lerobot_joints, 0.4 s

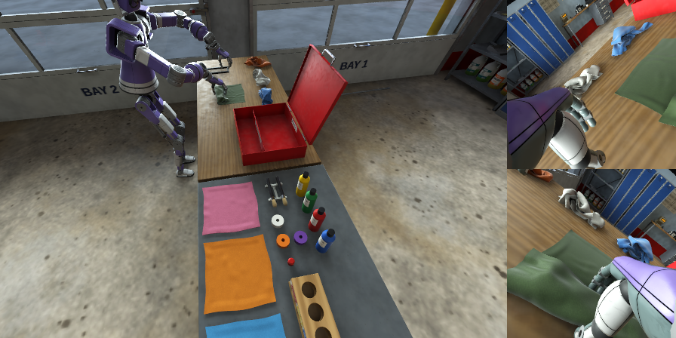R joints 73 31 -94 99 23 -66 82, 482 -54 877, 1 -1 -100, 100 6 1, 61, tips 15 10 124, 21 87 126, 4 84 125, -12 85 122. L joints 90 51 -98 95 54 -43 44, 543 196 958, 0 0 -100, -96 29 0, 40, tips 15 -19 124, 21 -74 125, 3 -74 125, -12 -75 121. Torso joints 519. Base. Camera 578 -1569 1734, 6 64 -76, 99 -12 -2
{"right_j1.pos": 73.4, "right_j2.pos": 31.0, "right_j3.pos": -94.4, "right_j4.pos": 98.9, "right_j5.pos": 22.9, "right_j6.pos": -66.4, "right_j7.pos": 82.3, "right_grip.pos": 63, "right_thumb_x.pos": 15.1, "right_thumb_y.pos": 9.6, "right_thumb_z.pos": 124.4, "right_index_x.pos": 20.7, "right_index_y.pos": 86.7, "right_index_z.pos": 125.6, "right_middle_x.pos": 3.9, "right_middle_y.pos": 83.8, "right_middle_z.pos": 125.3, "right_ring_x.pos": -12.2, "right_ring_y.pos": 84.9, "right_ring_z.pos": 121.9, "left_j1.pos": 89.8, "left_j2.pos": 50.7, "left_j3.pos": -98.2, "left_j4.pos": 94.6, "left_j5.pos": 54.4, "left_j6.pos": -42.7, "left_j7.pos": 43.6, "left_grip.pos": 42, "left_thumb_x.pos": 14.9, "left_thumb_y.pos": -19.3, "left_thumb_z.pos": 124.1, "left_index_x.pos": 21.1, "left_index_y.pos": -74.1, "left_index_z.pos": 125.3, "left_middle_x.pos": 3.5, "left_middle_y.pos": -74.3, "left_middle_z.pos": 125.2, "left_ring_x.pos": -12.3, "left_ring_y.pos": -75.0, "left_ring_z.pos": 121.4, "t1.pos": 519.3, "forward.pos": 0.0, "left.pos": 0.0, "turn_left.pos": 0.0}

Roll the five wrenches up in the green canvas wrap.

{"right_j1.pos": 73.3, "right_j2.pos": 31.2, "right_j3.pos": -94.4, "right_j4.pos": 99.4, "right_j5.pos": 22.7, "right_j6.pos": -66.7, "right_j7.pos": 82.5, "right_grip.pos": 50, "right_thumb_x.pos": 15.1, "right_thumb_y.pos": 16.0, "right_thumb_z.pos": 124.4, "right_index_x.pos": 20.7, "right_index_y.pos": 79.2, "right_index_z.pos": 125.6, "right_middle_x.pos": 3.9, "right_middle_y.pos": 78.4, "right_middle_z.pos": 125.4, "right_ring_x.pos": -12.2, "right_ring_y.pos": 78.0, "right_ring_z.pos": 121.9, "left_j1.pos": 89.8, "left_j2.pos": 50.8, "left_j3.pos": -98.2, "left_j4.pos": 94.7, "left_j5.pos": 54.4, "left_j6.pos": -42.7, "left_j7.pos": 43.7, "left_grip.pos": 42, "left_thumb_x.pos": 15.5, "left_thumb_y.pos": -18.9, "left_thumb_z.pos": 124.1, "left_index_x.pos": 21.0, "left_index_y.pos": -73.5, "left_index_z.pos": 125.3, "left_middle_x.pos": 3.6, "left_middle_y.pos": -73.6, "left_middle_z.pos": 125.2, "left_ring_x.pos": -12.2, "left_ring_y.pos": -75.1, "left_ring_z.pos": 121.4, "t1.pos": 519.2, "forward.pos": 0.0, "left.pos": -0.1, "turn_left.pos": 0.0}
